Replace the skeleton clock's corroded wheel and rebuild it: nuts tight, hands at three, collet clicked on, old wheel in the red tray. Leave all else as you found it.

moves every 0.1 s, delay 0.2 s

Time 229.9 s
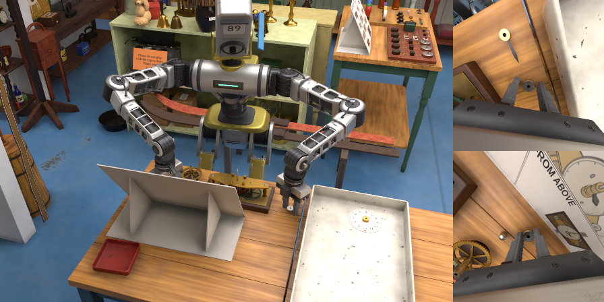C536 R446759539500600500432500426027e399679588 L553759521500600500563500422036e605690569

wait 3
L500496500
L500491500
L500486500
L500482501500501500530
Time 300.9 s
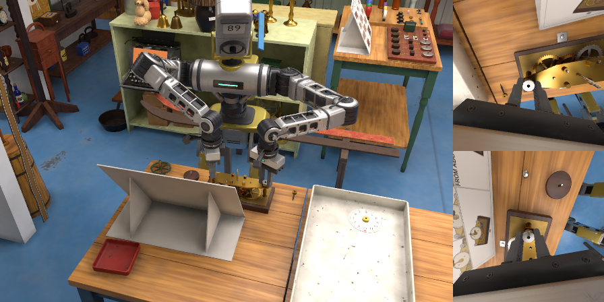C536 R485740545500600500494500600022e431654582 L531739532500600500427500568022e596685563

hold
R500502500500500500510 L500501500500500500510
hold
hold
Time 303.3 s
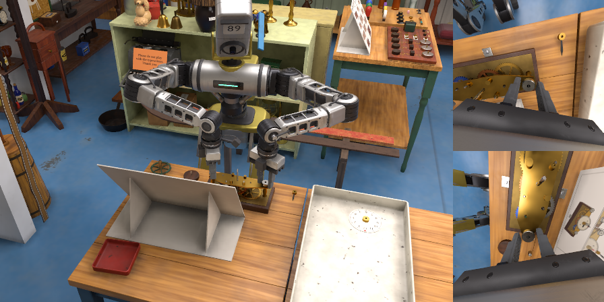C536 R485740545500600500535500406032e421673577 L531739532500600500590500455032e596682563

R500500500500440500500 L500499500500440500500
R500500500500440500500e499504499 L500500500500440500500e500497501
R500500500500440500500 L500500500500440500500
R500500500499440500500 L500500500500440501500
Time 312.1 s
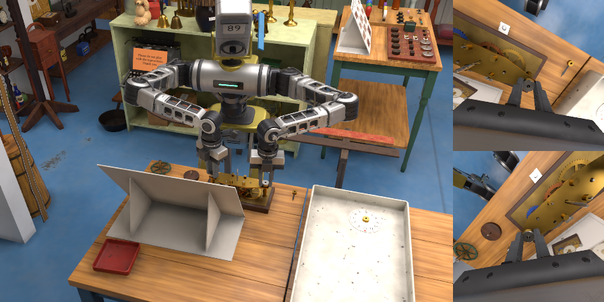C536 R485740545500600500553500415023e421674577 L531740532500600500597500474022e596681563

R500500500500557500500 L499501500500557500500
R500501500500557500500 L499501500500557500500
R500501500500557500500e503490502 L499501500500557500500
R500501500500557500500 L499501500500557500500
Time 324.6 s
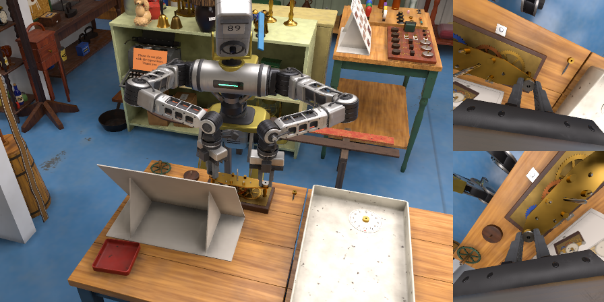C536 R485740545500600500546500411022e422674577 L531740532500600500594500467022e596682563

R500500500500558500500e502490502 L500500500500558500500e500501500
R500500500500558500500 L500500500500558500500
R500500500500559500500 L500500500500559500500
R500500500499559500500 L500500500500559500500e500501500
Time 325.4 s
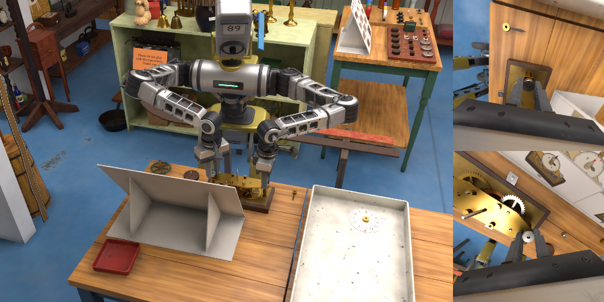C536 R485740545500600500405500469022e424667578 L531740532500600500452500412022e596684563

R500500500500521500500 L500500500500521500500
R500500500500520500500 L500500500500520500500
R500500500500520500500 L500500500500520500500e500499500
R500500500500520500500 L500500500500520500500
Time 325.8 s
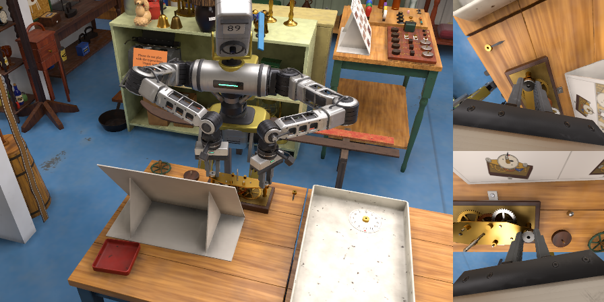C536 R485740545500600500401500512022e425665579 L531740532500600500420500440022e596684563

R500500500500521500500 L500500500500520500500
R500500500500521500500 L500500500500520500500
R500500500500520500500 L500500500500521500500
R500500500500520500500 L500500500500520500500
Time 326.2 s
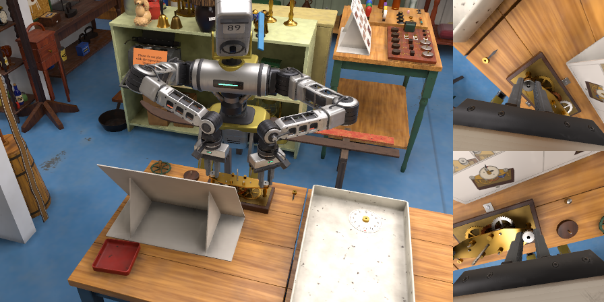C536 R485740545500600500409500540022e425663579 L531740532500600500406500466022e596685563

R500500500500516500500 L500500500500515500500
R500500500500511500500 L500500500500511500500
R500500500500508500500 L500500500500509500500e499496500
R500500500500499500500 L500500500500499500500
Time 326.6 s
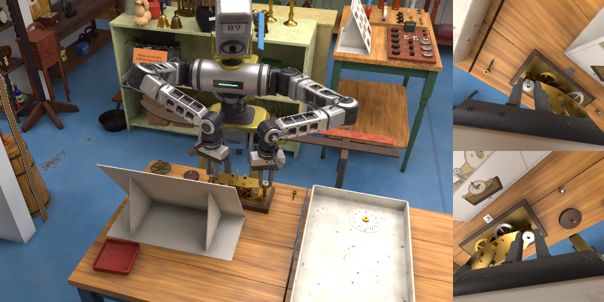C536 R485740545500600500420500560023e426662579 L531740532500600500401500489022e596685563

hold
hold
hold
hold
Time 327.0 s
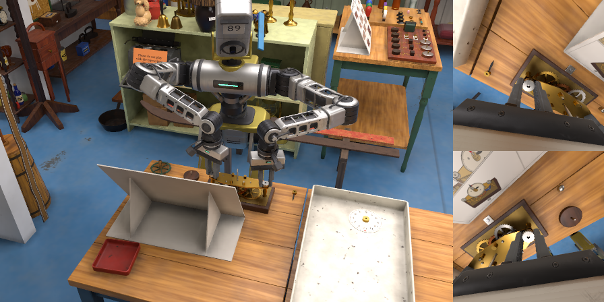C536 R485740545500600500421500561022e426662579 L531740532500600500400500491022e596684563

R500500500500507500500
R500500500500515500500
R500500500500520500500
R500500500500520500500
R500500500500515500500
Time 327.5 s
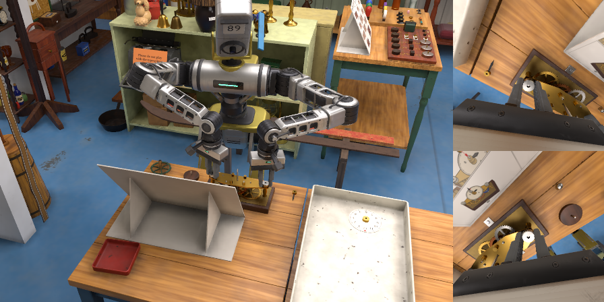C536 R485740545500600500427500568023e426662579 L531740532500600500400500490022e596684563

R500500500500510500500
R500500500500508500500
R500500500500507500500
R500500500500507500500
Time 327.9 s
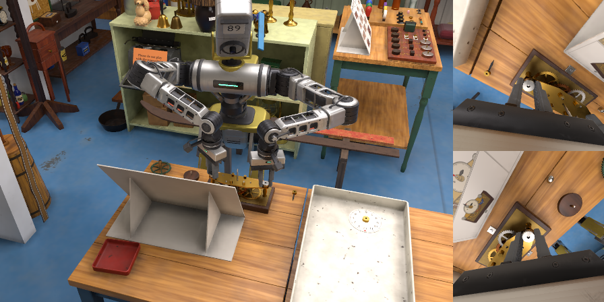C536 R485740545500600500444500583024e427660580 L531740532500600500400500490022e596684563

R500500500500507500500
hold
R499500500500502500500
hold
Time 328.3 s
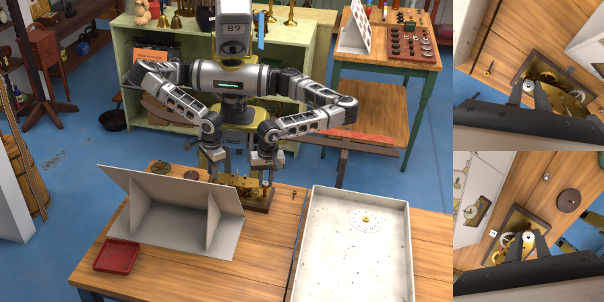C536 R485740545500600500451500587024e427660580 L531740532500600500401500490022e596684563

hold
R500500500500509500500 L500500500500508500500
R500500500500517500512 L500500500500515500514
R500500500500513500500 L500500500500513500500
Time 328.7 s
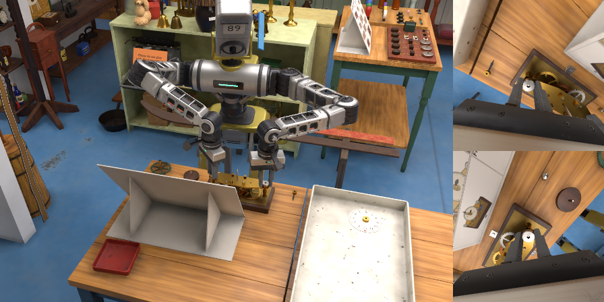C536 R485740545500600500456500590024e427660580 L531740532500600500400500493022e596684563

L500500500500506500500
hold
hold
hold
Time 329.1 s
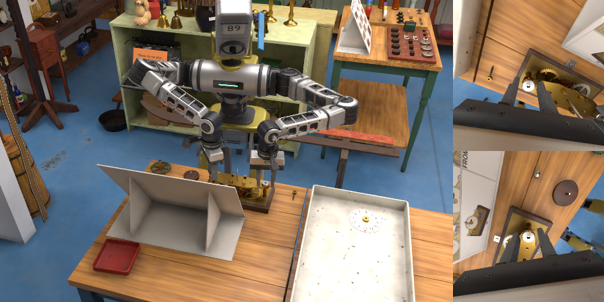C536 R485740545500600500466500594036e428659580 L531740532500600500400500505036e596684563

hold
hold
R500500499 L500500499
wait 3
R500493500 L500493500
R500486500 L500485500
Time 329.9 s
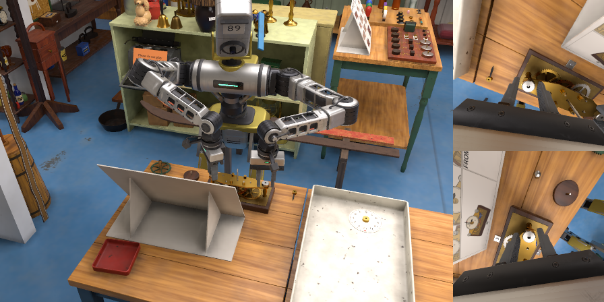C536 R485740545500600500466500594036e428659580 L531740532500600500400500505036e596684563

R500478500 L500477500
R498473500500499500492 L502474500
R490474500500490500500 L512475496500496500500
R479479500500479500500 L525480493500490500500
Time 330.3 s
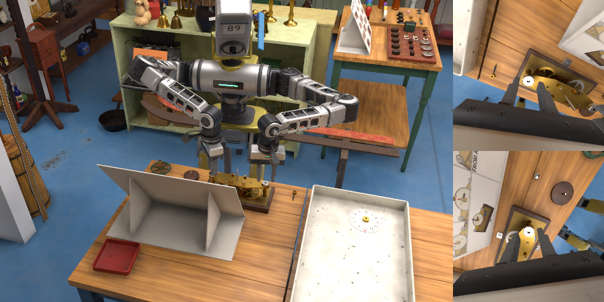C536 R485732545500600500466500594031e427655582 L531731532500600500400500505036e596681563

R466488499500466500500 L538487488500485500500
R457495499500456500500 L546493486500481500500
R453501500501452501500e464511514 L550498485501478500500
R454503500500451501500e466512515 L551501484500478500500
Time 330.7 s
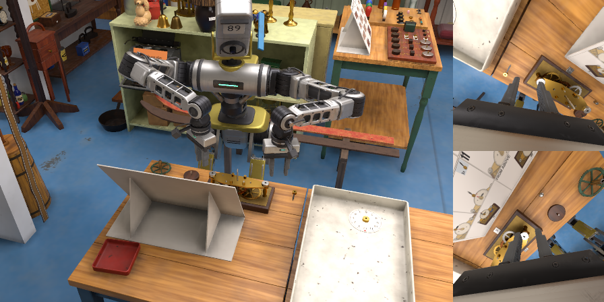C536 R471726544501600500427501568028e414657587 L546725528500600500401500484036e604681570

R454506499500451500500e467515516 L551503484500478499500
R454509499500451500500e469517517 L550505485500479499500
R454512499500451500500e472517517 L550506485500479500500
R455514500500451501500 L550508484500478500500
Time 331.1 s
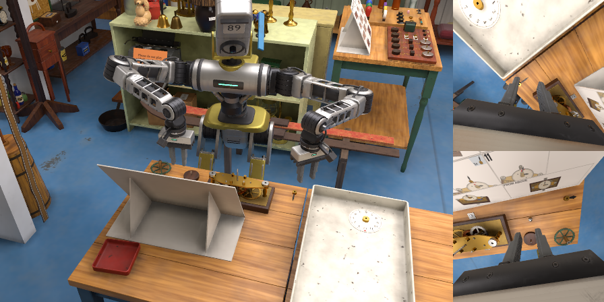C536 R451728544500600500400500503028e400663593 L568726521500600500412500453036e612683577

R456517500500450501500 L550510485500478499500
R458521500500450500500 L549512485500479499500
R462525499500451500500 L548514485500479500500
R468528499500453500500 L548517485500478500500
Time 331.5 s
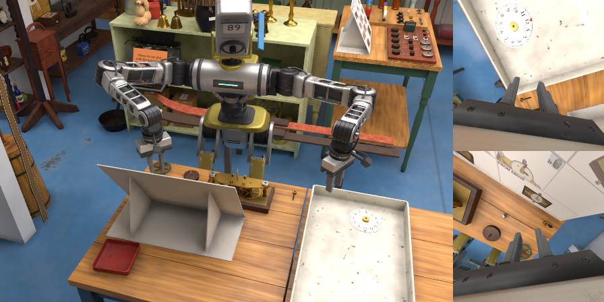C536 R432735543500600500424500435028e389671601 L590730515500600500431500427036e616685582

R479528500500461500500e493512506 L546522486499478499500
R489525500500471500500 L541525487499480499500
R496519500500484501500 L529526491500483499500
R499514500 L516526494500488500500e497504496
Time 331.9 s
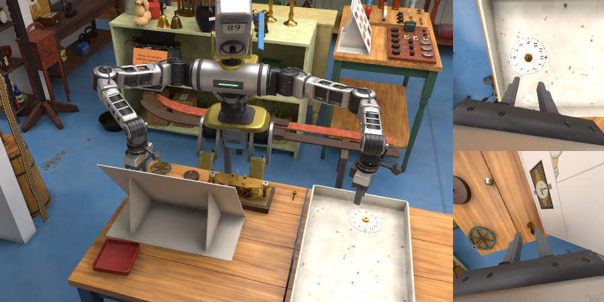C536 R423747543500600501472501404028e386678603 L610739510500600500458500409036e616688581

R501508500 L506521497499494500500
L502515499
L500508500
L499503500
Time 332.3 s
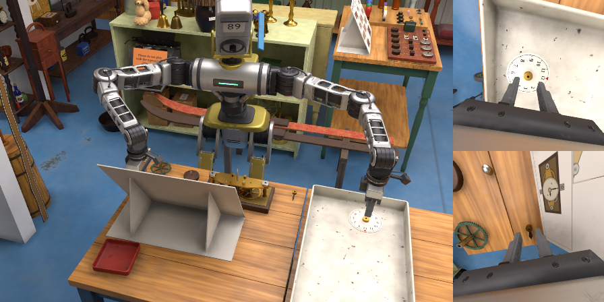C536 R422751543499600501477500403028e386679602 L614748508500600500469500405036e615689580

L499500500
hold
L500500500
L500506500
L500512501
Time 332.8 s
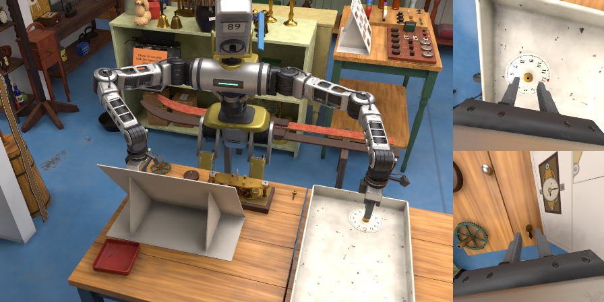C536 R422751543499600501476500403028e386679602 L614749508500600500468500405036e615690580

L500516501
L500517500
L500512500
L500506500
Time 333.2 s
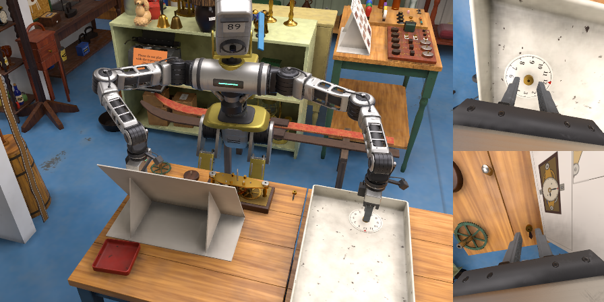C536 R422751543500600501476500403028e386679602 L614754508500600500468500405036e615692580

L500502500
hold
hold
L500500500501500500464
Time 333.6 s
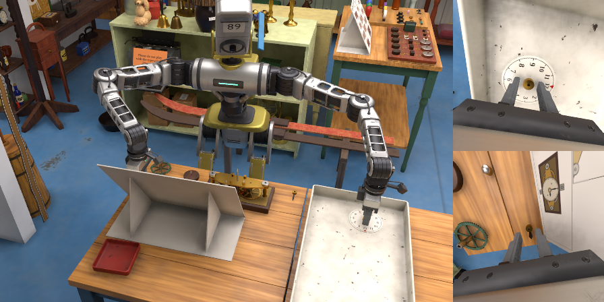C536 R422751543500600501476500403028e386679602 L614757508500600500468500405036e615692580

hold
hold
hold
hold
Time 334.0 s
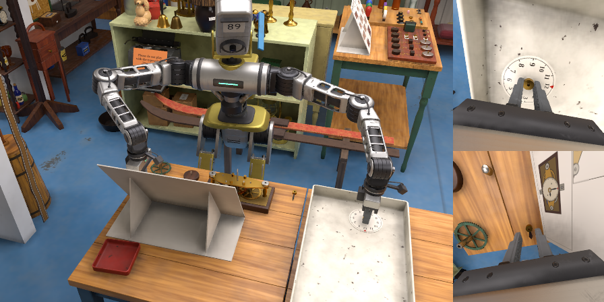C536 R422751543499600501476500403028e386679602 L614757508500600500468500405020e615692580

hold
L500490500
L499479500
L493469502
L485465505
L473464508
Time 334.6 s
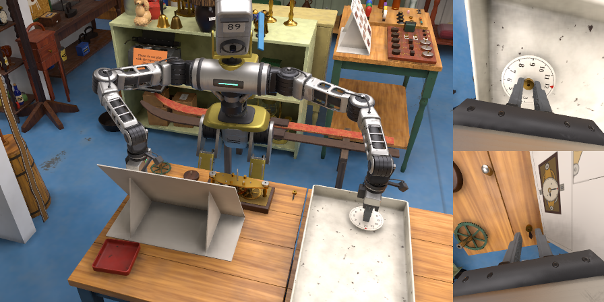C536 R422751543499600501476500403028e386679602 L614751509500600500468500405020e615690581

L463466511e502488505
L456470513500500500500
L453475514
L451479515
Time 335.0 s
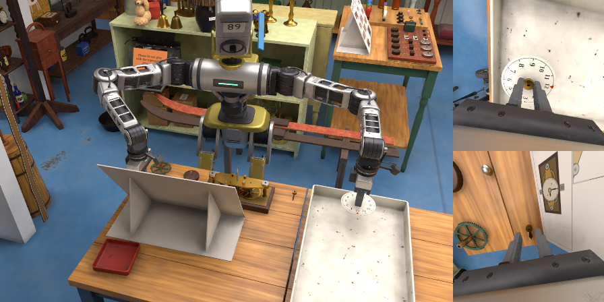C536 R422751543499600501476500403028e386679603 L601736512500600500468500405020e617686583

L450481515
L449483515
L449485516e489491488
L449487516e486488486
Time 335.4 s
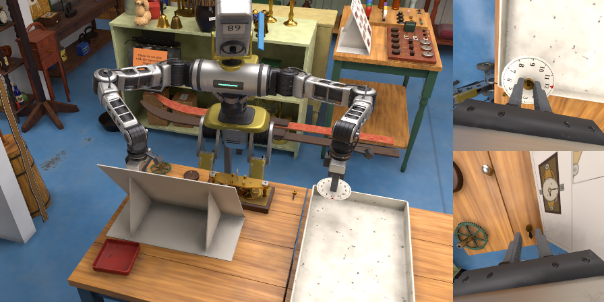C536 R422751543499600501476500403028e386679603 L580727518500600500468500405020e614684580

L448488515
L448489515
L448490516
L448491516
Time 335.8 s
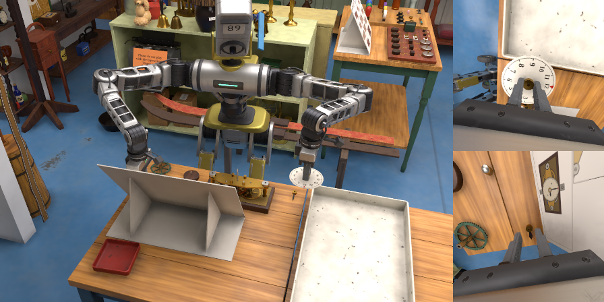C536 R422751543499600501476500403028e386679603 L557722524500600500468500405020e607679573

L448493516
L448495516e469490481
L448496516e466489482
L448498516e464491483
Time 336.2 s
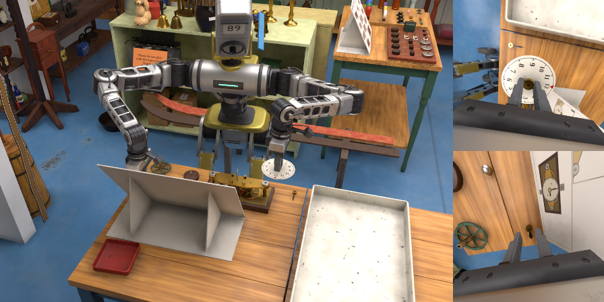C536 R422751543499600501476500403028e386679603 L535718531500600500468500405020e595676564

L450502515e462494484
L459507513
L470512509
L485515504
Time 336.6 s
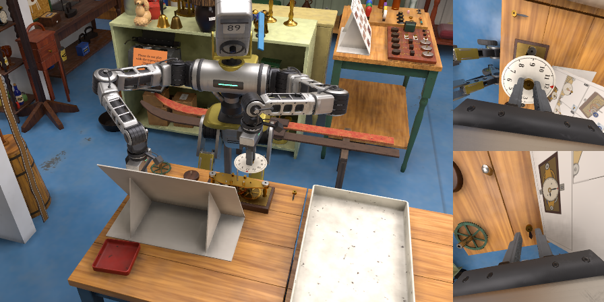C536 R422751543499600501476500403028e386679603 L513718537500600500468500405020e580673557

L495515501
L500511500
L501507500
hold
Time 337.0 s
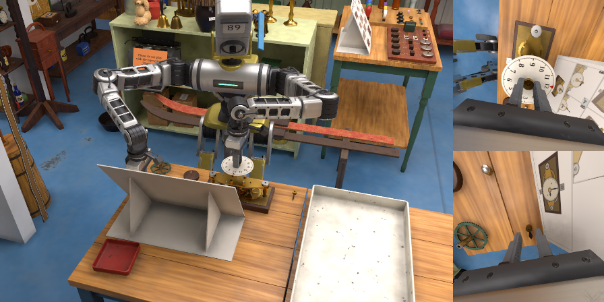C536 R422751543499600501476500403028e386679603 L507725539500600500468500405020e577676555

hold
hold
R500501500 L500500500
R499503499499500499500 L500501500
R499504499 L500502500
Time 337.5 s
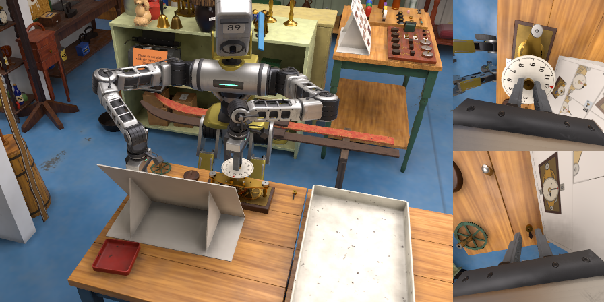C536 R422751543500600501476500403028e386679603 L507726539500600500468500405020e577676555

R499504500500500500500 L500504500
R500504500 L500505500
R501504500 L500506500
R500504500 L500506500
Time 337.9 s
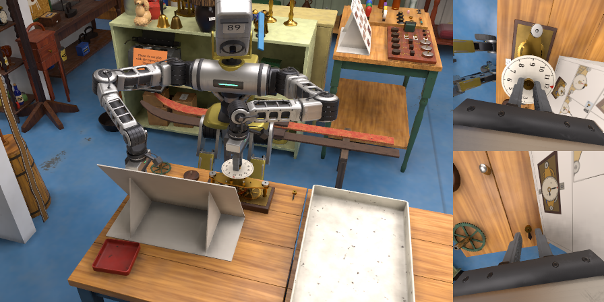C536 R422753543500600500476500403028e386680603 L507727539500600500468500405020e577677555

R500504500 L500506500
R500504500 L500505500
R500504500 L500505500
R500503500 L500505500
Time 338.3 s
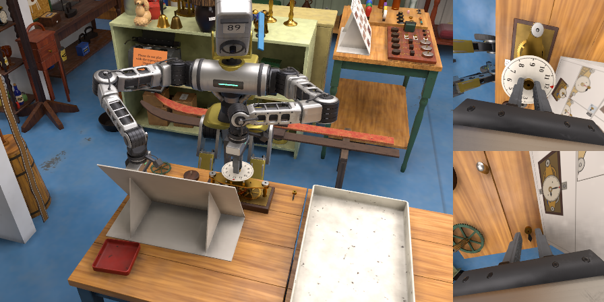C536 R422754543500600500476500403028e386681602 L507730539500600500468500405020e577678555

R500503500 L500506500
R500504500 L500506500
R500504500 L500506500
R500504500 L500505500
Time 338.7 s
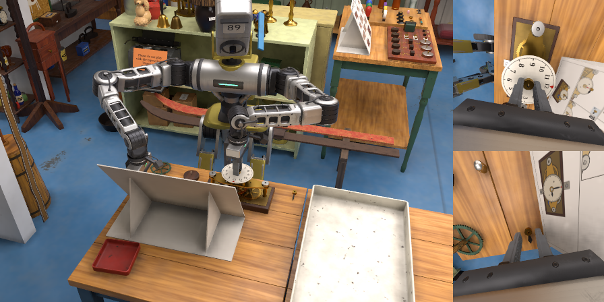C536 R422756543500600500476500403028e386681602 L507732539500600500468500405020e577679555

R500504500 L500505500
R500504500 L500505500
R500503500 L500506500
R500503500 L500506500
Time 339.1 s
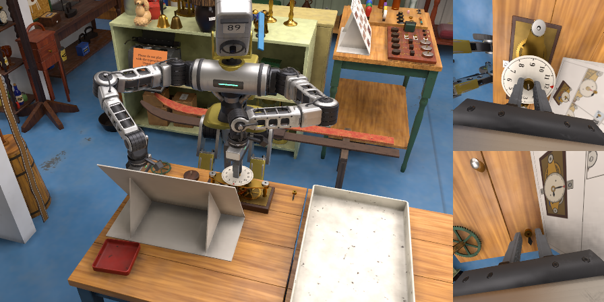C536 R422758543500600500476500403028e386682602 L507735539500600500468500405020e578681555

R500503500 L500505500
hold
hold
R500500500500500500472 L500500500500500500516
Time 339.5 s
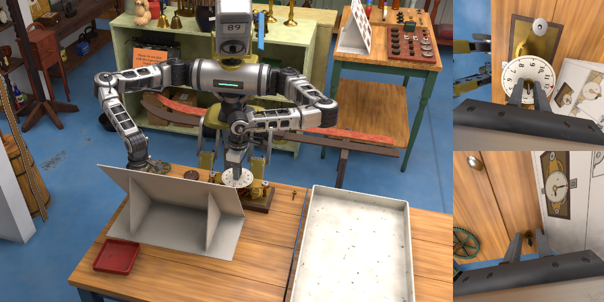C536 R422759543500600500476500403028e386683602 L507737539500600500468500405020e578682554

hold
hold
hold
hold
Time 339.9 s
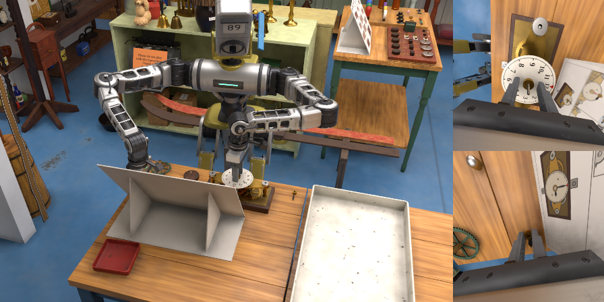C536 R422759543500600500476500403015e386683601 L507737539500600500468500405036e578682554

hold
R500490500 L500491500e499492501
R501479500 L500482500
R506469500 L500472500
R513464500 L502467500500499500492
R524461499 L514470501500492500500
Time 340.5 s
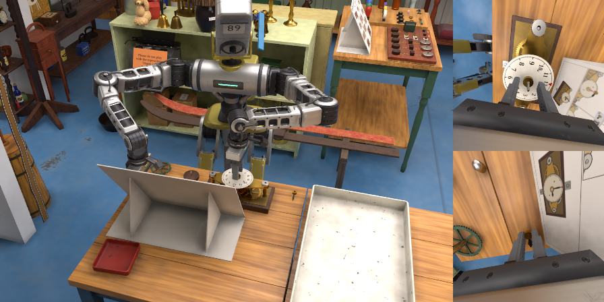C536 R423753543500600500476500403015e386680602 L507732539500600500468500405036e577678555

R534462498e515478487 L529479502500483500500
R543466497 L544491503500472500500
R546471497 L553502503500464500500e546501522
R548476497 L556511503501461500500e547506526
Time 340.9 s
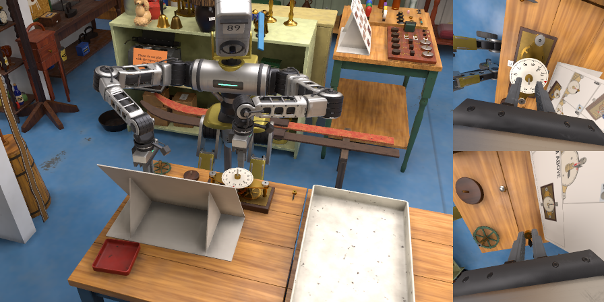C536 R434737542500600500476500403015e392671598 L515721540500600500486500401028e587674560

R550478496 L555516504501461500500e545510529
R552481496 L553523504500460499500
R552483497 L550528504500460499500
R552485497 L544534503500460500500
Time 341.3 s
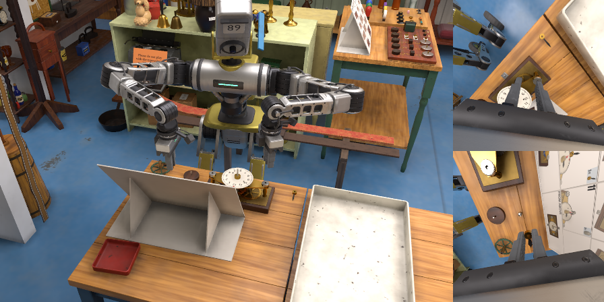C536 R455726541500600500476500403015e404665588 L539726542499600500542500409028e607678572

R553487497 L537539502500462500500
R554489497 L525538501500469500500
R554492496 L513533501501478500500
R553496496 L505524501500488500500
